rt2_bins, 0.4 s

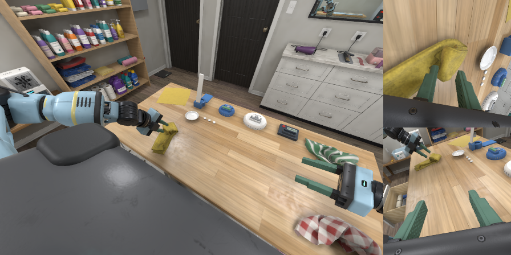R 464 -142 1017, 17 92 -34, 98 -18 -2, 68. L 447 400 909, 59 -14 -80, 77 -20 61, 29. Base. Head 32 47. Camera 136 42 1392, 58 36 -73, 53 -85 0

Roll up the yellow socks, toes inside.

0 128 128 128 128 128 128 97 137 125 139 140 180 128 180 128 128 128 128 128
